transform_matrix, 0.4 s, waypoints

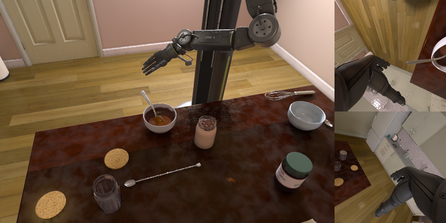R 584 22 725, 0 0 -100, 100 0 0, 81, tips 13 -10 103, 18 89 104, 3 90 105, -11 90 102, -24 88 86. L 435 120 192, 96 4 -28, 15 76 63, 81, tips 13 10 103, 17 -89 104, 3 -90 105, -11 -90 102, -23 -87 86. Camera 875 815 743, -44 -57 -69, -80 61 1
right matrix: -0.001 1.000 -0.003 0.584 1.000 0.001 -0.002 0.022 -0.002 -0.003 -1.000 0.725; gripper: 0.081; thumb: 0.013 -0.010 0.103; index: 0.018 0.089 0.104; middle: 0.003 0.090 0.105; ring: -0.011 0.090 0.102; little: -0.024 0.088 0.086
left matrix: -0.237 0.152 0.960 0.435 0.648 0.760 0.040 0.120 -0.724 0.631 -0.278 0.192; gripper: 0.081; thumb: 0.013 0.010 0.103; index: 0.017 -0.089 0.104; middle: 0.003 -0.090 0.105; ring: -0.011 -0.090 0.102; little: -0.023 -0.087 0.086

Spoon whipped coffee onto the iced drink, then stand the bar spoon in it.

right matrix: 0.000 1.000 -0.001 0.585 1.000 0.000 -0.001 0.022 -0.001 -0.001 -1.000 0.725
left matrix: 0.038 0.015 0.999 0.407 0.950 0.308 -0.041 0.149 -0.309 0.951 -0.003 0.185; thumb: 0.013 0.010 0.104; middle: 0.003 -0.089 0.105; little: -0.024 -0.088 0.085
